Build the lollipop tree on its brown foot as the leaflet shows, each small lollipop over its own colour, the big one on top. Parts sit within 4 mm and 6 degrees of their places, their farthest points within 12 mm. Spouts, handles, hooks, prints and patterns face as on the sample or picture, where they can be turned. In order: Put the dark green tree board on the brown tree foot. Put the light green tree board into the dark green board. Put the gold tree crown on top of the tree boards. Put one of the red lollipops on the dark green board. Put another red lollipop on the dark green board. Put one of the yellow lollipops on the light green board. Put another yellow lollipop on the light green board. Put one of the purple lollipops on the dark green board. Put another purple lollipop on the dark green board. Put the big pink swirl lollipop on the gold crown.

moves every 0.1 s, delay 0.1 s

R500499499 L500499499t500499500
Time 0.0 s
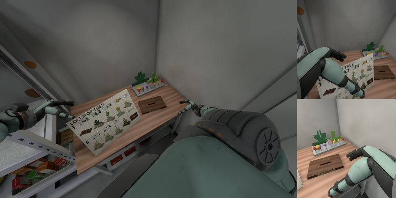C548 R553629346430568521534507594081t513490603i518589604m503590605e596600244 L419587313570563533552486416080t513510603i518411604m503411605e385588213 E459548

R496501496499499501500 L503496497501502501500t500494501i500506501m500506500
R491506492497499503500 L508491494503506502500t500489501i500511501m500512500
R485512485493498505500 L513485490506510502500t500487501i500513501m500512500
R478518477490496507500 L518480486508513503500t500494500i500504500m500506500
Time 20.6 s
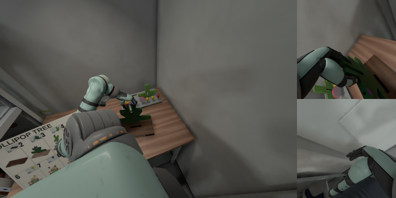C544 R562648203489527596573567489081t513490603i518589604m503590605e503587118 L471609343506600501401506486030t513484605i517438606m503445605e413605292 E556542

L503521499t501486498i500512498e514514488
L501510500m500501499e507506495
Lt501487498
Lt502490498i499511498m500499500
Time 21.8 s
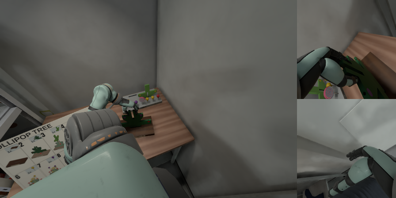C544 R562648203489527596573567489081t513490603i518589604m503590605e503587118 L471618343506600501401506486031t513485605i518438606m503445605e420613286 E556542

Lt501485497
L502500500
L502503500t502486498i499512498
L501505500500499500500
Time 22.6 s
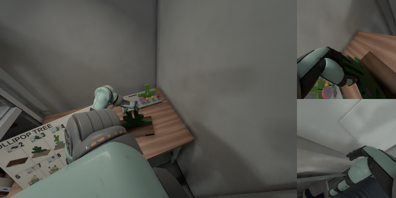C544 R562649203489527596573567489081t513490603i518589604m503590605e503587118 L471620343506600502401506485029t513483605i518437606m503446604e422614285 E556542

L500517502t500493499
L500518504t500491499
Lt500487497i500513497m500502499
L500505503t501482496i500514497m500503499
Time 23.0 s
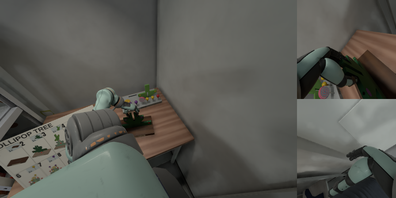C544 R562649203489527596573567489081t513490603i518589604m503590605e503587119 L471624343505600501401505485030t513484604i518438606m503445605e424616284 E556542

Li500515497
Lt501481495i499516496m500502499
L501503501t501490499i499508499m500501500
L501500502501500500500t500501500i500501500m500499500e505504497
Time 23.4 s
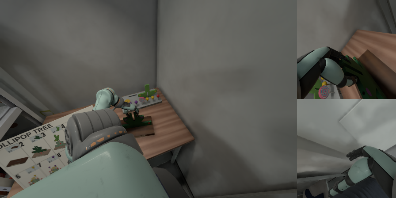C544 R562648203489527596573567489081t513490603i518589604m503590605e503587119 L471624343505600501401505485028t513483604i518437606m503448603e424616283 E556542

L501499502i500499500m500498501
L501499501t500502500i500498500m500497501
Lt500502500i500498500m500496500
Lt500503500i500497500m500496500
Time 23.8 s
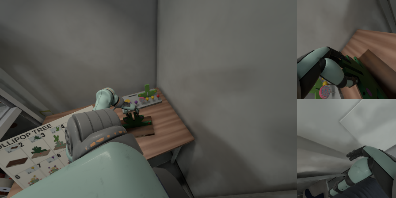C544 R562648203489527596573567489081t513490603i518589604m503590605e503587118 L471624343505600502401505485033t513486604i518436606m503445604e425616282 E556542

L500499500501500500500t500509500i500492500m500486501
Lt500513500i500491500m500483501
L501494500t500513500
L501485500t500510499m500493500
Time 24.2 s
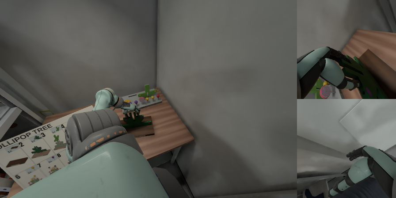C544 R562648203489527596573567489081t513490603i518589604m503590605e503587118 L471624343505600503401506485054t513496604i518427606m503431605e425617282 E556542

L500478500t500499500
L499474500t500495500e483485514
L499468501e481482518
L500462502e477475522
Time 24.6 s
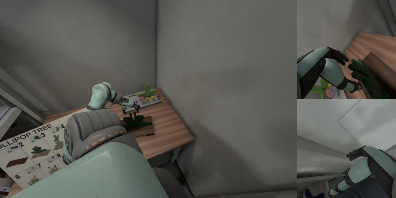C544 R562648203489527596573567489081t513490603i518589604m503590605e503587118 L471614343505600503401505485058t513497604i518426606m503426605e419611286 E556542

L501456505499499500500e476468527
L501450509499498500500e477462532
L503449516500497499500e482460535
L505451523500497499500e490460539
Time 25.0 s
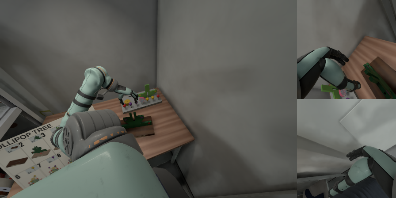C544 R562648203489527596573567489081t513490603i518589604m503590605e503587118 L471594346505600503402505483057t513496604i518426606m503426605e409597299 E556542

L507457530e498463540
L510463538500498500500e505467540
L512471545500497500500e512471539
L513479549500497500500e517478536
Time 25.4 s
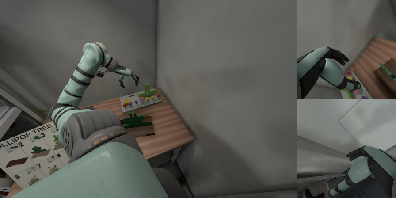C544 R562648203489527596573567489081t513490603i518589604m503590605e503587118 L474576360505600502402505480057t513496604i518426606m503426605e407580316 E556542

L514487551500497500500
L515495552501497500500
L515503552501497500500
L515509551501497500500
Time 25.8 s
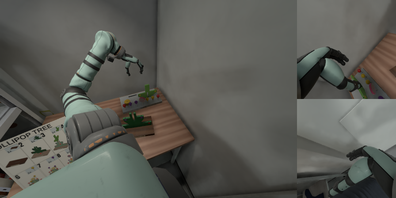C544 R562648202489527596573567489081t513490603i518589604m503590605e503587118 L480572382505600501403505476057t513496604i518426606m503426605e416571331 E556542

L515516549502497500500
L515523547502497500500e529506520
L514530542501497500500
L513536537501497500500
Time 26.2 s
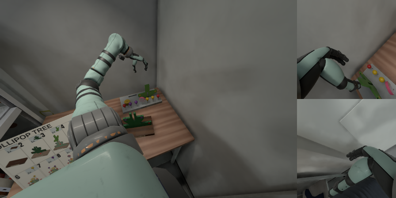C544 R562648202489527596573567489081t513490603i518589604m503590605e503587117 L486581403505600501404505472057t513496604i518426606m503426605e428569341 E556542

L512541531501497500500
L510546524501497500500
L508548517
L506548511501498500500
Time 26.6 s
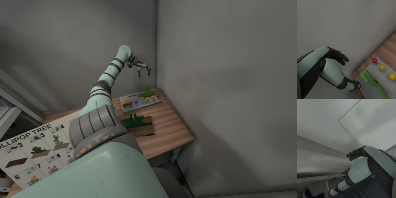C544 R562648202489527596573567489081t513490603i518589604m503590605e503587117 L490600416505600500405505469057t513496604i518426606m503426605e439575346 E556542

L505541506
L503530502
L502517500501500501500
hold
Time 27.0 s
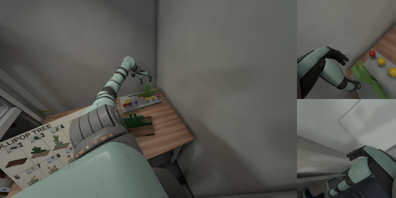C544 R562648202489527596573567489081t513490603i518589604m503590605e503587117 L491616418505600501406505467057t513496604i518426606m503426605e444584345 E556542

L501500498
hold
hold
hold
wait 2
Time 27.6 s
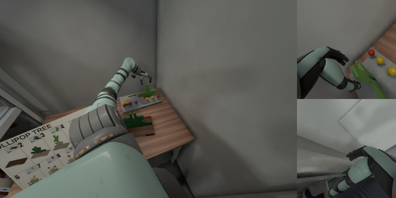C544 R562648202489527596573567489081t513490603i518589604m503590605e503587117 L492617418505600502406505467057t513496604i518426606m503426605e445584345 E556542

hold
L501508499t500494500i500504500m500506500
L501518499500499500500t500488500i500509500m500511500
L502524499t500487500i500510500m500512500
L502527499t500489500i500511500m500505500
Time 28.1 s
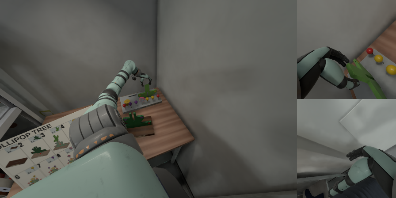C544 R562648202489527596573567489081t513490603i518589604m503590605e503587117 L492622418505600501406505467043t513488604i518432606m503434605e445586344 E556542

L502522500501500500500t500497500i500506500m500505500
L502515500i500503499m500501500
L501508499t501492498i500507498m500503499
L500502499t501483496i499511497m500505498
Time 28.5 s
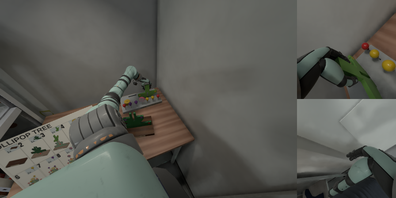C544 R562648202489527596573567489081t513490603i518589604m503590605e503587117 L492631418505600502406505467034t513485605i518436606m503439605e448590343 E556542

Lt502480495i499513497m500505498
Lt502481495i499515497m500506499
Li500516497m500503500
Lt502481496
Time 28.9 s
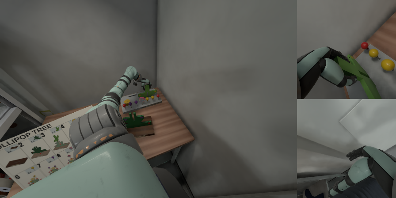C544 R562648202489527596573567489081t513490603i518589604m503590605e503587118 L492632418505600502406505467029t513482604i518436605m503445604e448591343 E556542

L501497500t502482496m500501500
L501490500
L501481499
L501473499500499500500t502485496i499515497
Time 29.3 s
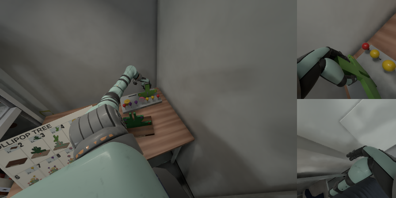C544 R562648202489527596573567489081t513490603i518589604m503590605e503587117 L492629418505600502406505466028t513481604i518435605m503446604e448590343 E556542

L501469499500497500500t501486497m500499500
L501468498500491500500t502487497i499514498e490494499
L501469497500485500500t502488497
L503469496500483499500
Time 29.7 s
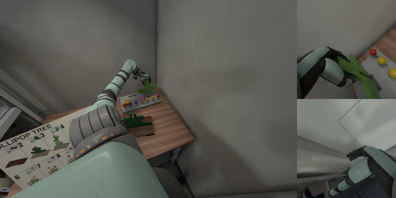C544 R562648202489527596573567489081t513490603i518589604m503590605e503587117 L492617418504600503410505457028t512481604i518435606m503445604e444587343 E556542

L504470494500482499500
L505471492500481500500
L507472489500481500500
L510476485500482500500
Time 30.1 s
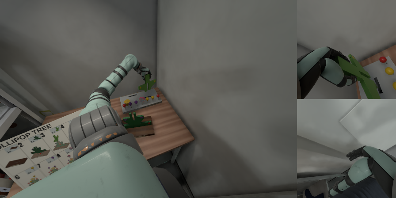C544 R562648202489527596573567489081t513490603i518589604m503590605e503587117 L494604415504600504426505433028t512482604i518436606m503445604e436583342 E556542

L512480482500482500500
L514484479500482499500e494493499
L515488477500482499500
L516491476500481499500t504487497
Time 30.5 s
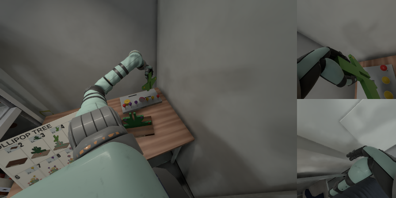C544 R562648202489527596573567489081t513490603i518589604m503590605e503587117 L499597407503600506447506416028t512482604i518436606m503445604e432578341 E556542

L516494476499481500500
L516493476499482500500
L517491475499482499500
L516489476499482499500
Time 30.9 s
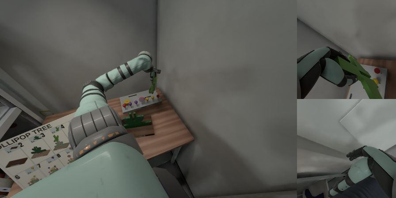C544 R562648202489527596573567489081t513490603i518589604m503590605e503587117 L506595397501600506473506404029t514482604i518436606m503445604e432572343 E556542

L515487478500483500500t501486497i499514497
L512486482500488500500e513479510
L508487487500493499500e509486506
L504491493e505492503
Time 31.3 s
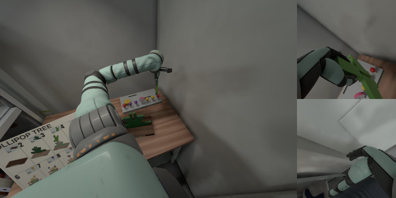C544 R562648202489527596573567489081t513490603i518589604m503590605e503587117 L511589388500600507495507400029t513482604i518436606m503445604e437561348 E556542

Le502497501
L500498500499500500500
hold
hold
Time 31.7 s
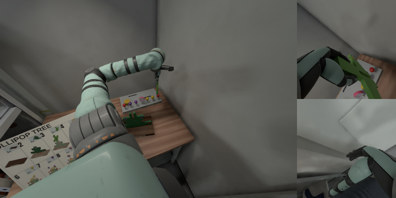C544 R562648202489527596573567489081t513490603i518589604m503590605e503587117 L511588387500600506495506400029t513482604i518436606m503445604e438559348 E556542

L501498499 B500500501
B498498509
B495493523
B491489538
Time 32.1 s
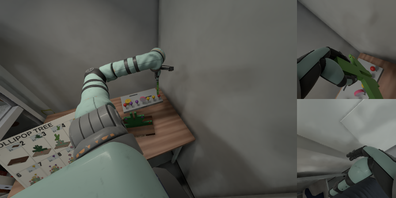C544 R562648202489528595573567489081t513490603i518589604m503590605e501587117 L511589387500600506495506400029t513482604i518436606m503445604e439559349 E556542

B488485551
B486482561
B485480566
B485480568
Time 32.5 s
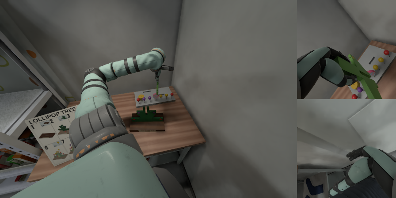C544 R562648202489527596573567489081t513490603i518589604m503590605e501586118 L512588387500600506495506400029t513482604i518436606m503445604e442559351 E556542

B486481565
B488483559
Lt503486497 B490486548
B492490534
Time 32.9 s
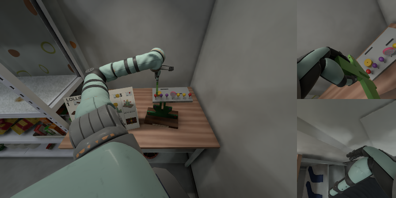C544 R562648203489527596574567489081t513490603i518589604m503590605e501587119 L512588387501600506495506400029t513482604i518436606m503445604e441560351 E556542

B496495518
hold
hold
hold
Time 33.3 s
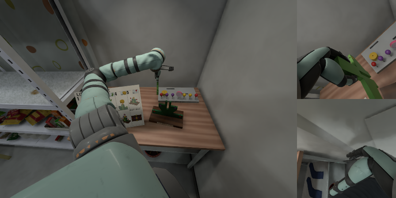C544 R562648203489527596573567489081t513490603i518589604m503590605e503587118 L512588387500600506495506400029t514482604i518436606m503445604e438560349 E556542

hold
hold
hold
L501489497500501500500
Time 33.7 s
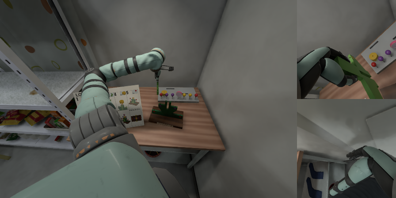C544 R562648202489527596573567489081t513490603i518589604m503590605e503587117 L512588387500600506495506400029t514482604i518436606m503445604e438559348 E556542

L504480494500503500500
L511474484501505500500
L518473472501507500500
L524480463500509500500e513484506
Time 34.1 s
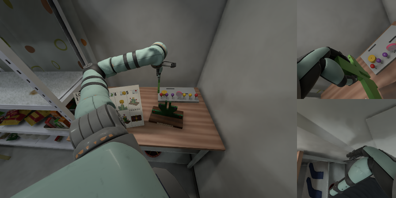C544 R562648202489528596573567489081t513490603i518589604m503590605e503587117 L516579380501600507488507401029t514482604i518436606m503445604e440551349 E556542

L527490458500509500500e519494508
L526503460500509500500e520505509
L522514467500508499500
L513518481500505499500
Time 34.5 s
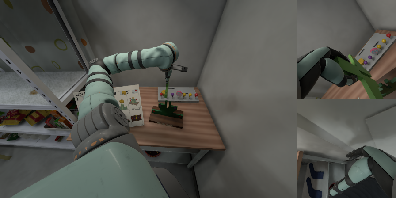C544 R561647202489527596573567489081t513490603i518589604m503590605e502586117 L525578365501600507476508403029t514482604i518436606m503445604e445549352 E556542

L505515493
L500510498499501500500
hold
hold
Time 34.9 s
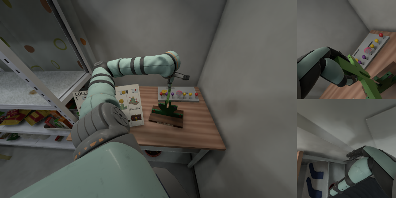C544 R561646202489527596573567489081t513490603i518589604m503590605e502586117 L527584362502600507473507404029t514482604i518436606m503445604e448554353 E556542

L501498499
L501499499
L501504499500500501500
L501508499500500502500
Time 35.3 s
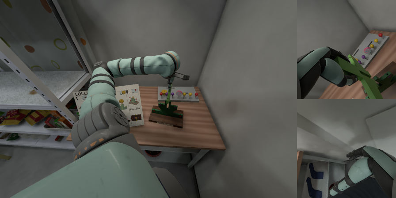C544 R561646202489527596573567489081t513490603i518589604m503590605e502586117 L527584362502600507473507404029t514482604i518436606m503445604e448554353 E556542

L501510500
L500512500
L500519499
L500527499t501485496
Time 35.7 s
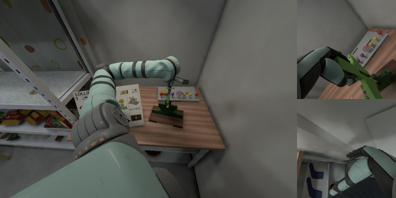C544 R561646202489527596573567489081t513490603i518589604m503590605e502586117 L527589362501600507473507404029t514482604i518436606m503445604e448557353 E556542

L500531500e497524497
L500530501t502484496i499515497m500501500e499525496
L501525501t503483496i499517497
L501518500
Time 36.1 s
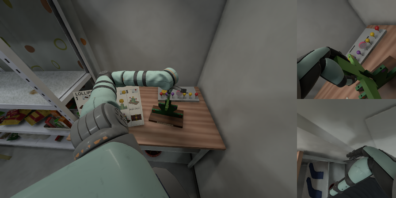C544 R561646202489527596573567489081t513490603i518589604m503590605e502586117 L527601362501600507473507404028t513481604i518435605m503446604e448566352 E556542

L500510500
Li499517496
Lt503484496
Li499516497
L500502500
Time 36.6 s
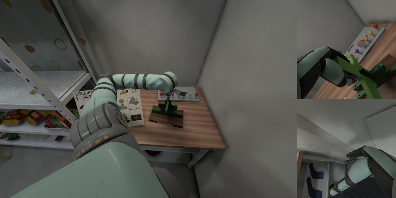C544 R561646202489527596573567489081t513490603i518589604m503590605e502586117 L527604362501600507473507404028t513481604i518436605m503446604e447569351 E556542

L500505501500499500500
L500509501500498500500
L501511501
L501512501
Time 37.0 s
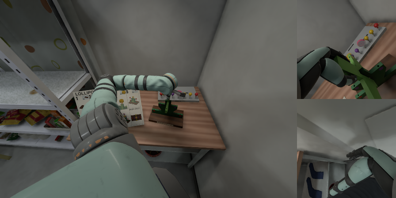C544 R561646202489527596573567489081t513490603i518589604m503590605e502586117 L527606362501600508475508404028t513481604i518435606m503446604e447570351 E556542

L500516500t503485497
L500521500
L500528501499499500500
L500533501
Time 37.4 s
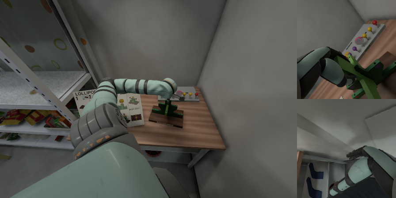C544 R561646202489527596573567489081t513490603i518589604m503590605e502586117 L527613363501600508475508403028t513481604i518435606m503446604e447574350 E556542

L500530500
L500523500
L500518500
L500514500t503486497i499515497m500499500
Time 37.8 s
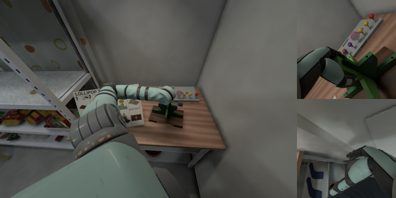C544 R561646202489527596573567489081t513490603i518589604m503590605e502586117 L527624363501600507476507403028t513481604i518435606m503446604e447580348 E556542

L500509500
hold
Lt503485497i499516497m500501500
Lt503483496i499517497
Lt502487497i499513497
L501501500500500501500t501496500i500505500m500500499
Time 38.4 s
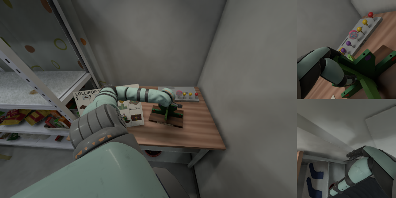C544 R561646202489527596573567489081t513490603i518589604m503590605e502586117 L527626363501600507476507403028t513481604i518435606m503446604e447582347 E556542

L501499500t500501500i500499500m500499500
L500499500500499501500t500502500i500499500m500498500
L500499500t500502500i500499500m500497500
Lt500502500i500498500m500497500
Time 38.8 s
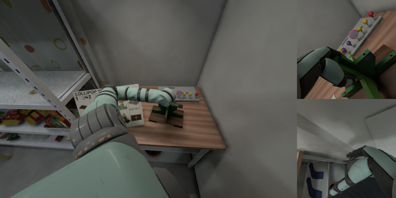C544 R561646202489527596573567489081t513490603i518589604m503590605e502586117 L527625362500600507476507403032t513483604i518433606m503444604e447582347 E556542

Lt500506500i500495500m500492501
Lt500511500i500490500m500485501
L500497500t500515500i500486499m500481501
L500490499t500513500m500484500
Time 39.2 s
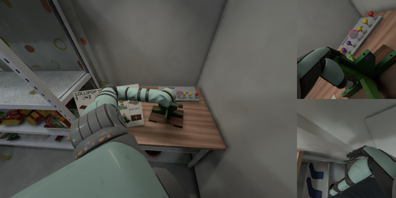C544 R561646202489527596573567489081t513490603i518589604m503590605e502586117 L527625362500600507476507403049t513491604i518425606m503433605e447582347 E556542

L500482499i500496500m500490500
L500476498i500501500
L500471498
L501465500499501501500
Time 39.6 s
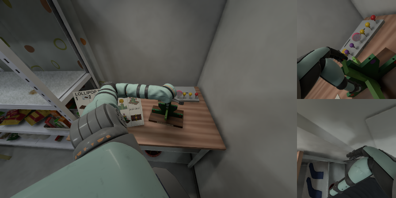C544 R561646202489527596573567489081t513490603i518589604m503590605e502586117 L527617362500600507476507403069t512501604i518419605m503420605e447579348 E556542

L501461505498500501500
L501464518498500500500
L502471532498500500500
L502487543497500500500
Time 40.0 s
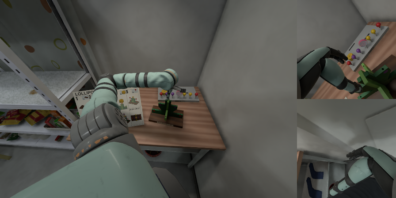C544 R561646202489527596573567489081t513490603i518589604m503590605e502586117 L527602367499600505476504403069t512502604i518420605m503420605e448569351 E556542

L503503548497500500500
L503514549498500501500
L503519549498500501500
L503524547498500500500
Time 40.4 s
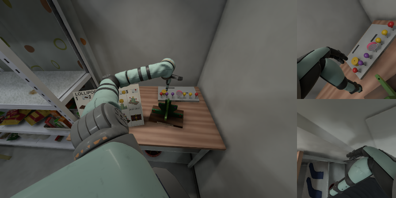C544 R561646202489527596573567489081t513490603i518589604m503590605e502586117 L529604388498600499476499403069t512502604i518420605m503419605e450570351 E556542

L503527544499500500500
L503529542499500500500
L503531541499500500500
L502534539499500500500
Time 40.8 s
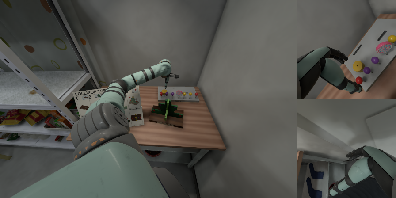C544 R561646202489527596573567489081t513490603i518589604m503590605e502586117 L530616408498600495476495403069t513502604i518420605m503419605e459577351 E556542

L502537537499500500500
L502538530499500500500
L502537522499501501500
L501529512
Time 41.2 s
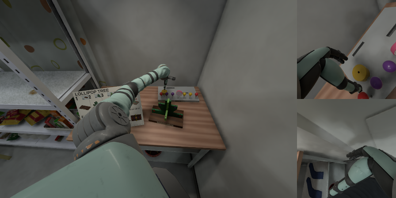C544 R561646202489527596573567489081t513490603i518589604m503590605e501586117 L531632423498600491476491403069t513502604i518420605m503419605e472582351 E556542

L500521504
L499511500
hold
hold
